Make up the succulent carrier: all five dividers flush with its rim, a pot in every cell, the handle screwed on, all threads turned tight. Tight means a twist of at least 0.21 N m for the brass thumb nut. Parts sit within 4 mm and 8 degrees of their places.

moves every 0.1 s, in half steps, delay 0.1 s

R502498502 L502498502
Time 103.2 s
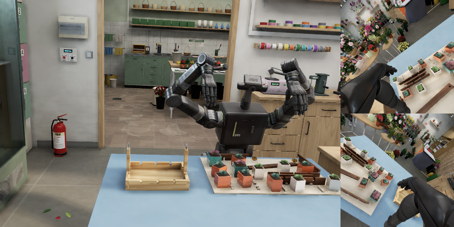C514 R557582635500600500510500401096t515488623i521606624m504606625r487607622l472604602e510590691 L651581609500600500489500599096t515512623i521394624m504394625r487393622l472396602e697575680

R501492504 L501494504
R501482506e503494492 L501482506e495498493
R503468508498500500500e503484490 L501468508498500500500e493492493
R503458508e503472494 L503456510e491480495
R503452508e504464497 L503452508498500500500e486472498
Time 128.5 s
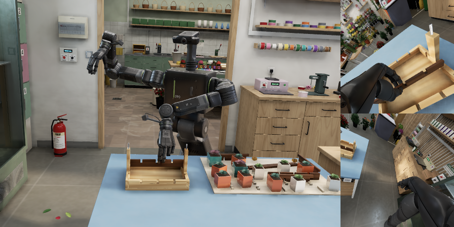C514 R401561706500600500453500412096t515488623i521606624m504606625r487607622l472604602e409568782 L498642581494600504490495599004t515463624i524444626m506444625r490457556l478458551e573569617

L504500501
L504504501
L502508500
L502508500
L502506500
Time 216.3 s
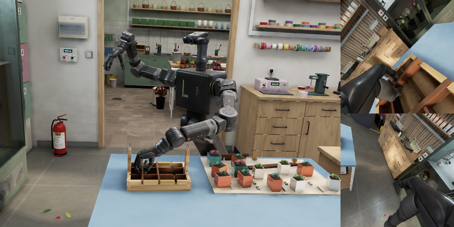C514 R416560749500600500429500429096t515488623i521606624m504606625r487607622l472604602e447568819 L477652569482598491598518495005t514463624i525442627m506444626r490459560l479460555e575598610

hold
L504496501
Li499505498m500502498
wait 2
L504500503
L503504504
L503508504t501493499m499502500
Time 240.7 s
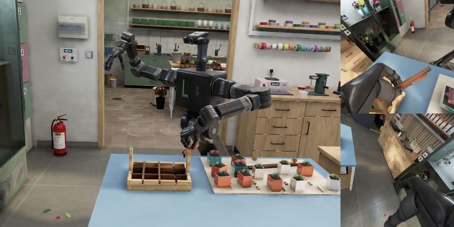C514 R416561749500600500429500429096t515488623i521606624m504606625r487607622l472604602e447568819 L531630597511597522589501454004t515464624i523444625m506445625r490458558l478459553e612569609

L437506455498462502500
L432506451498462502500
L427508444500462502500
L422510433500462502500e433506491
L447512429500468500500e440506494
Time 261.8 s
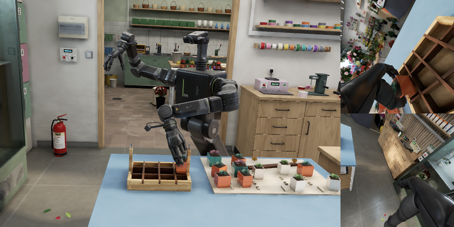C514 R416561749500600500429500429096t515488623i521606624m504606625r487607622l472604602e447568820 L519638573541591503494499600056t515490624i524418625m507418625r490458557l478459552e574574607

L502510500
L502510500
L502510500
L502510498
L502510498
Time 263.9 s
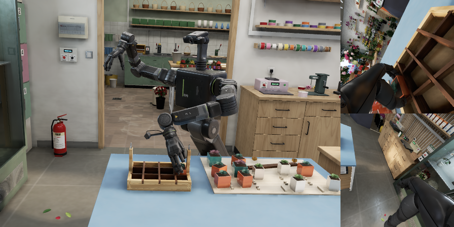C514 R416561750500600500429500429096t515488623i521606624m504606625r487607622l472604602e447568820 L519647573541591504494499600056t515490624i524418625m507418625r490458557l478459552e573579607

Lt500501500i500499500m500499500
L504500501t500501500i500498500m500498500
L504482501t500502500i500498500m500498500
L501460492t500503500i500497500m500497500e504478497
L492440469500500502500e492464499
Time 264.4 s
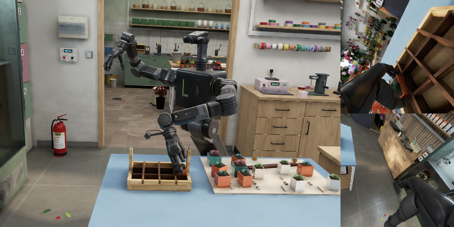C514 R416561750500600500429500429096t515488623i521606624m504606625r487607622l472604602e447568820 L519646573541591504494499600060t515491625i523416625m507416625r490458557l478459552e573578607

L483436443500498502500t500497500i500503501m500503500r500502509l501502507e483472504
L477448414499498504500t500495500e467486508
L487478401499498504500r500501507e462502509
L528492411499498506500t500498500i500501500m500501500e504502499
L575496433499498508500t500494500i500503500m500503500r500500498l500500499e562498486
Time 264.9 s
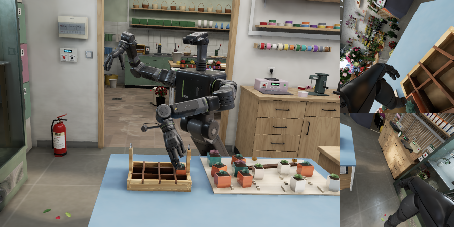C514 R416561750500600500429500429096t515488623i521606624m504606625r487607622l472604602e447569819 L515634557539592504493498600056t515489625i523419626m507418625r490460566l479461559e567574608

L612496460499498510500t500499500i500501500m500501500r500500501l500500501e611492480
L623494482499498510500t500495500i500503500m500503500r500500499l500500499e629488487
L624494494499496510500t500501500i500499500m500499500r500500501l500500501
L621496502498496512500
L618496505498496512500
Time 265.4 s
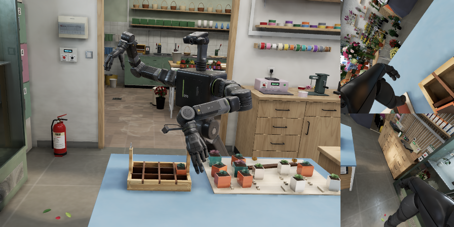C514 R417561749500600500429500429096t515488623i521606624m504606625r487607622l472604602e447568819 L540634548532595504491498600049t515485625i523421626m507421625r490460565l479461559e592572605

L620496508498496512500
L620496508498494512500t500501500
L620494510498494514500
L620494512500496514500
L621496512500496514500
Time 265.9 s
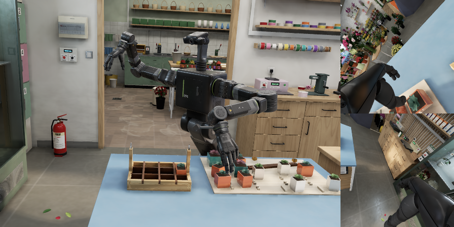C514 R417561749500600500429500429096t515488623i521606624m504606625r487607622l472604602e447568819 L570633550521598503487500599053t515487625i523419626m507419625r490460566l478461560e624573614

L620496512498494512500
L620496510498494512500
L618496509498496512500
Re500498500 L616496509499496510500e571516576
L616496511499496508500
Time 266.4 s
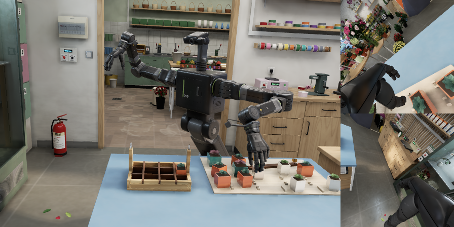C514 R417561750500600500429500429096t515488623i521606624m504606625r487607622l472604602e447568819 L601632554509600502483499599053t515487625i523419626m507419625r490460566l478461560e649575632

L618496511499496508500
L618498511499498508500
L618498509499498506500
L616500509499498504500e529514558
L608504508499498504500e524514551
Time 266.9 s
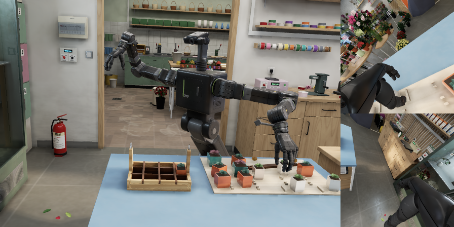C514 R417560750500600500429500429096t515488623i521606624m504606625r487607622l472604602e447568819 L631631557502600501481499598053t515487625i523419626m507419625r490460566l478461560e661579651

L582516507e515512538
L556528503
L526528501498500500500
L508522501
L498510500
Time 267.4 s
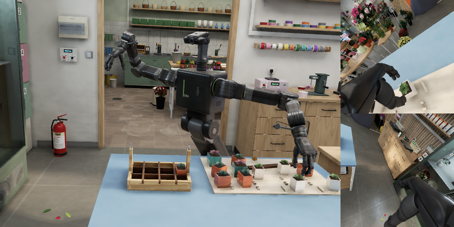C514 R417560750500600500429500429096t515488623i521606624m504606625r487607622l472604602e447568819 L650636559500600501480499598053t515487625i523419626m507419625r490460566l478461560e665581659

hold
hold
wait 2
L496500499
L494500499
hold
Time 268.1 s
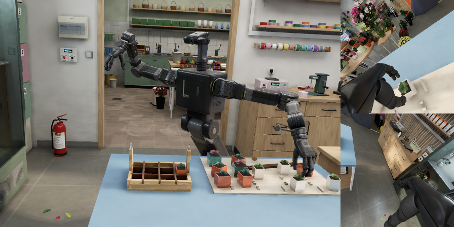C514 R417560750500600500429500429096t515488623i521606624m504606625r487607622l472604602e447568819 L650638559500600500480500598053t515487625i523419626m507419625r490460566l478461560e665581659

L496498499
hold
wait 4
L498514498
L498530498
L498538498
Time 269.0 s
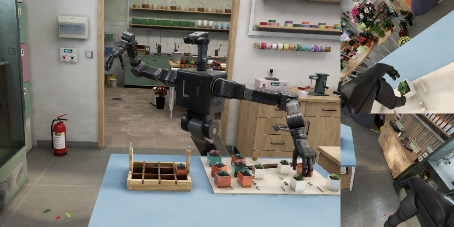C514 R417560750500600500429500429096t515488623i521606624m504606625r487607622l472604602e447568819 L649639559500600500480500598053t515487625i523419626m507419625r490460566l478461560e664581658

L498536498t500497500i500503500m500503500
L498526498t500495500i500505500m500505500
L498516498i500505500
L498506500t500495500i500506500m500505500
Lt500496500i500506500m500505500
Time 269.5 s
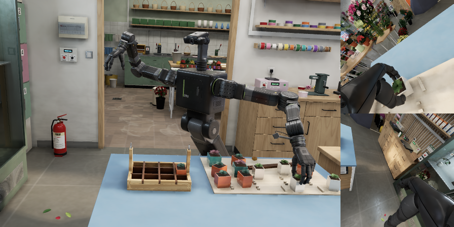C514 R417560750500600500429500429096t515488623i521606624m504606625r487607622l472604602e447568819 L650647559500600500480500598045t515483625i523424626m507423625r490460566l478461560e664581657

Lt500500499i500506500m500505500
Lt500498499i500502499m500501499
Lt501492499i500503499m500501499r500500498l500500498
Lt501490499r500500497l501500497
hold
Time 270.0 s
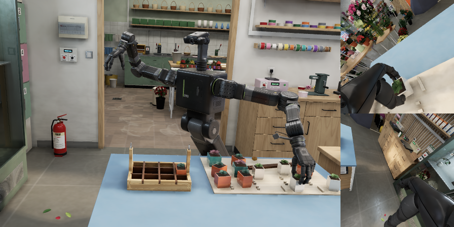C514 R417560750500600500429500429096t515488623i521606624m504606625r487607622l472604602e447568819 L650647559500600500480500598041t515483624i524427625m507426625r490460566l478461559e664582657

Li500504499m500503499r500500497l501499497
Lr500500497
L496488499l500500498
L496468499r500500497l500500498e503504508
L480448495500504500500
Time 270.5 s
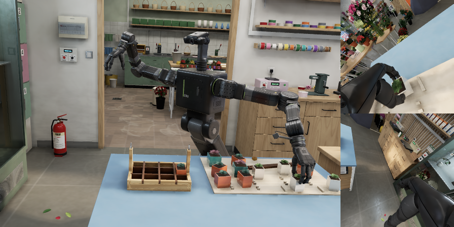C514 R417560749500600500429500429096t515488623i521606624m504606625r487607622l472604602e447568819 L649646559500600500480500598040t515482624i524427625m507426625r490460561l479460555e664581657

L451434490500510500500
L420436481500516500500m499503500r500499499l500499499
L400454477500522500500
L390472474500528500500
L387482473500532500500r499499499l500499499e472496450
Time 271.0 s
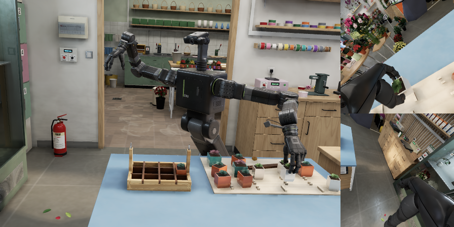C514 R417560750500600500429500429096t515488623i521606624m504606625r487607622l472604602e447568819 L633633555500600500493500600040t515482624i524427625m506426625r490459559l478459553e662580653

L390486476500536500500e470498450
L400488481500538500500
L407490484500540500500
L413490485500540500500
L419492487500540502500
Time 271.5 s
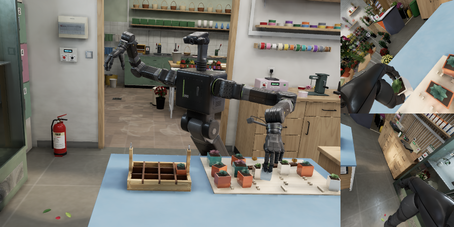C514 R417560750500600500429500429096t515488623i521606624m504606625r487607622l472604602e447568819 L608630549500600500525500597040t515482624i524427625m506426625r490458558l478459552e655578640

L424492492500540502500
L428492495500538500500
L428492497500538500500
L430492499500540500500
L432492499500540500500
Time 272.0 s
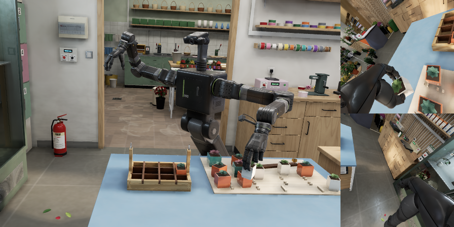C514 R417560749500600500429500429096t515488623i521606624m504606625r487607622l472604602e447568819 L589628547500600500557500582040t515482624i524427625m506426625r490458558l478459552e648576631

L429490501500540500500
L429490503500540500500
L427492507500540500500
L426492509500538502500
L422490510500538502500
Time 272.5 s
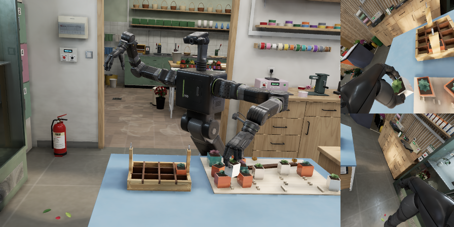C514 R417561749500600500429500429096t515488623i521606624m504606625r487607622l472604602e447568819 L571627547500600501582500557040t515482624i524427625m506426625r490458558l478459552e638574622

L418490513500540500500e446488465
L409490518500540500500e442486466
L400488521500538500500e434488467
L394490524500536500500e426494468
L387490528500534500500e423492472
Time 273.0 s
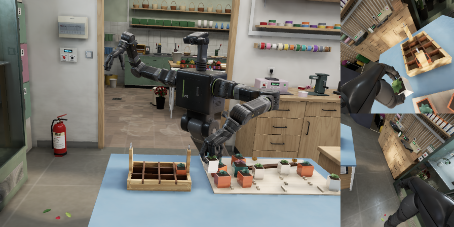C514 R417561749500600500429500429096t515488623i521606624m504606625r487607622l472604602e447568819 L548625551500600501596500526040t515482624i524427625m506426625r490458558l478459552e624571614

L389500528500528500500
L394516526500524500500
L415532521500518500500
L448546513
L479546505
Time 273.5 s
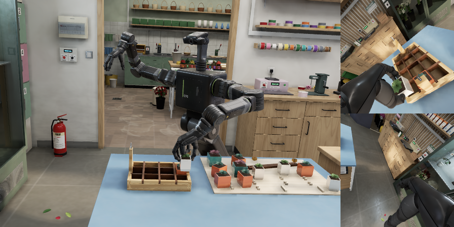C514 R416561749500600500429500429096t515488623i521606624m504606625r487607622l472604602e447568819 L522629556501600501600499505040t515482624i524427625m506426625r490458558l478459552e604572607

L498532502
L502516500498500502500
hold
hold
hold
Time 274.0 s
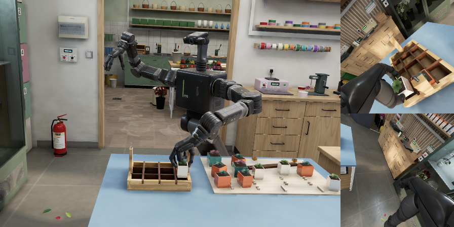C514 R416561749500600500429500429096t515488623i521606624m504606625r487607622l472604602e447568819 L521635557500600500600500504040t515482624i524427625m506426625r490458558l478459552e601575606

hold
hold
L504498501
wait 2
L502496502
hold
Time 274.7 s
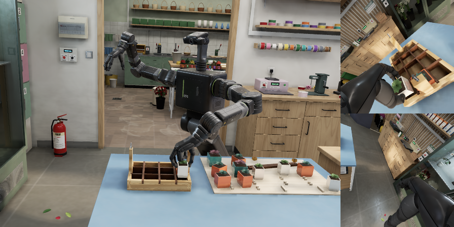C514 R416561749500600500429500429096t515488623i521606624m504606625r487607622l472604602e447568819 L521635557500600500600500504040t515482624i524427625m506426625r490458558l478459552e602575606

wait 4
L500500500
L500504500
L500506502500498498500
L500508502
L500508502498498498500
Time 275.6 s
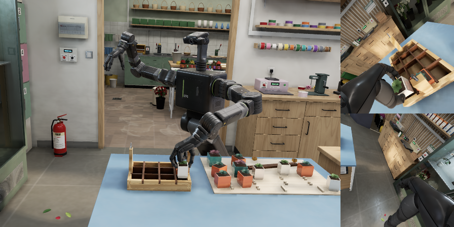C514 R416561749500600500429500429096t515488623i521606624m504606625r487607622l472604602e447568819 L521636557501600500600499505040t515482624i524427625m506426625r490458558l478459552e602575606

L500510500
L502510500
L502510500e498498500
L502510500
L500508500
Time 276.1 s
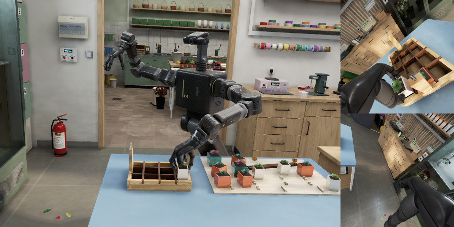C514 R416561749500600500429500429096t515488623i521606624m504606625r487607622l472604602e447568819 L522639557502600499600498506040t515482624i524427625m506426625r490458558l478459552e601576606

L500510500
L500510502
L502510502
L502508500
L502508500
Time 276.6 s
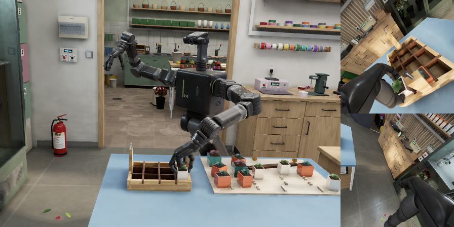C514 R416561749500600500429500429096t515488623i521606624m504606625r487607622l472604602e447568819 L521642557502600499600498506040t515482624i524427625m506426625r490458558l478459552e601577606

L500510500
L500510500
L500510500
L500510500
L502510500
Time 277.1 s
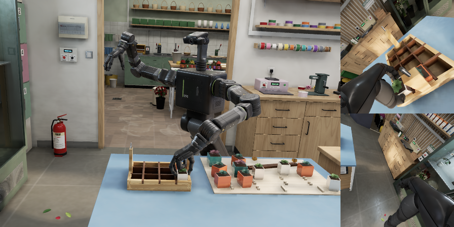C514 R416561749500600500429500429096t515488623i521606624m504606625r487607622l472604602e447568819 L521645557502600499600498506040t515482624i524427625m506426625r490458558l478459552e600578606

L502506500
hold
hold
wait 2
L500500500
hold
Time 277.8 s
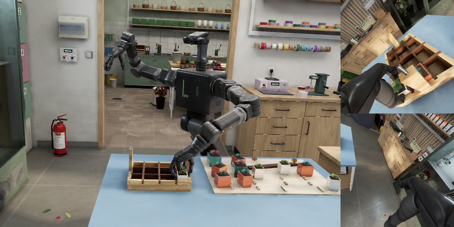C514 R416561749500600500429500429096t515488623i521606624m504606625r487607622l472604602e447568819 L521647557501600499600499506040t515482624i524427625m506426625r490458558l478459552e600579606

hold
L500502500t500496500i499502500m500502500
Lt499500500i500500501m500500501
Lt500501500i500499500m500499500
L502500500t500501500i500498500m500498500
L502484500t500502500i500497500m500497500
L504462501t500503500i500497500m500497500
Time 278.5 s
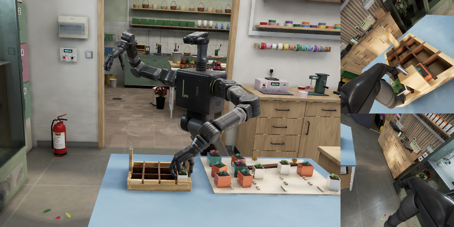C514 R416561749500600500429500429096t515488623i521606624m504606625r487607622l472604602e447568819 L521647557502600499600498506043t515483624i524426625m506425626r490458558l478459552e600579606

L516434500t500502500i500497500m500497500r500500502l500501501
L534420502r500500503e541462507
L562426506500498500500t500502500i500497500m500497500r500500504l501502503
L586444509502496500500r500500504l501502503
L601468511502494500500i500498500l501502503
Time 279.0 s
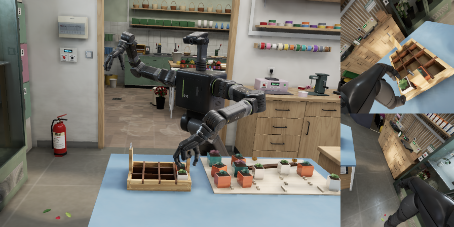C514 R416561749500600500429500429096t515488623i521606624m504606625r487607622l472604602e447568819 L528632558501600499600499507050t515486624i524421626m506421626r490459560l478460554e608572608

L606484510502494500500r500500502l501501503
L608496510502492500500r500500502
L608502510500490500500r500500502
L609504512500490500500l500500501
L607506512502490500500r500501501
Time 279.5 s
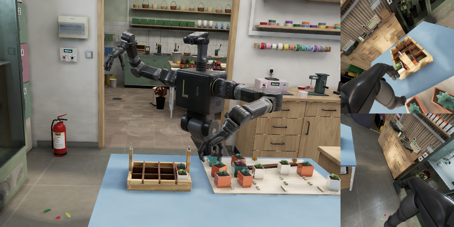C514 R417561749500600500429500429096t515488623i521606624m504606625r487607622l472604602e447568819 L555628561501600500599499513053t515487624i524420626m506419626r490459565l479462558e631573617

L608506510502490500500l500499501
L606506510502492500500r500501501
L604512510500494500500l500499501
L593518510500496500500
Re500498500 L570526507e528512532
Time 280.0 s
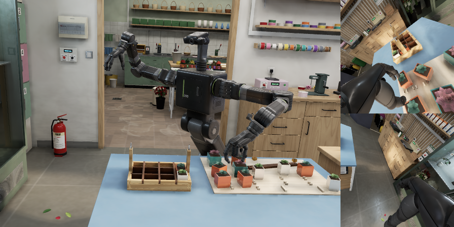C514 R417561750500600500429500429096t515488623i521606624m504606625r487607622l472604602e447568819 L582630565500600500598500521053t515487624i524420626m506419626r490460566l479461559e647575631

L542532503
L516528500
L504522499
hold
hold
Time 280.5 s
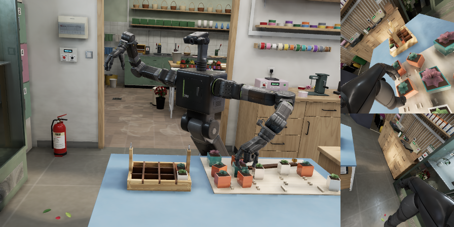C514 R417560750500600500429500429096t515488623i521606624m504606625r487607622l472604602e447568819 L593637566500600500598500522053t515487624i524420626m506419626r490460566l479461560e651577635

L496500499
hold
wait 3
L496498497
hold
L496500499
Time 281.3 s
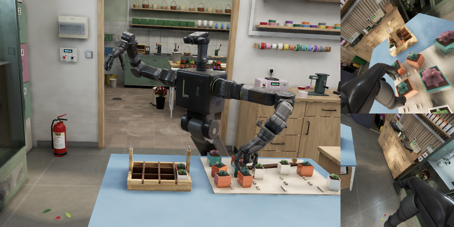C514 R417561750500600500429500429096t515488623i521606624m504606625r487607622l472604602e447568819 L593638566500600500598500522053t515487624i524420626m506419626r490460566l479461560e651577635

hold
hold
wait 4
L498514498500498500500
L498530498
L498538500502498500500
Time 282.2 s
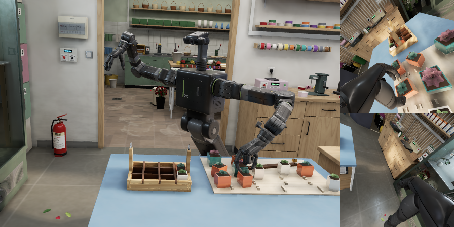C514 R417561750500600500429500429096t515488623i521606624m504606625r487607622l472604602e447568819 L592640566500600500597500522053t515487624i524420626m506419626r490460566l479461560e651577635

L498536500t500497500i500503500m500503500
L498526500t500495500i500505500m500506500
L498516498t500495500i500505500
Lt500495500i500506500m500506500
L498502500t500496500i500506500m500506500
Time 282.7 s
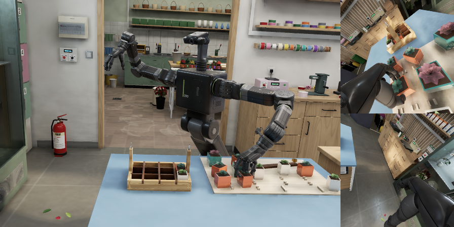C514 R417561750500600500429500429096t515488623i521606624m504606625r487607622l472604602e447568819 L592647565500600501597500523044t515483624i524424626m506425626r490460566l479461560e650576633

Lt500501500i500506500m500501500
Lt500496499i500501499m500502499
Lt501491498i499502499m500503498r500500497l500500497
Lt501491499i499501499l501500497
Lt501491499i499504500m500504499r500500497
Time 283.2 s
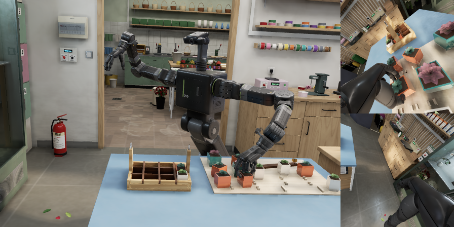C514 R417561750500600500429500429096t515488623i521606624m504606625r487607622l472604602e447568819 L592647566500600501597500523041t515482624i524427625m506427625r490460565l478461558e649576633

Lt500492499r500500497l501499498
Ll500500498
L498488500t500493499i500504499r500500497l500500498
L498468500r500500497l500500498
L489440494500498500500
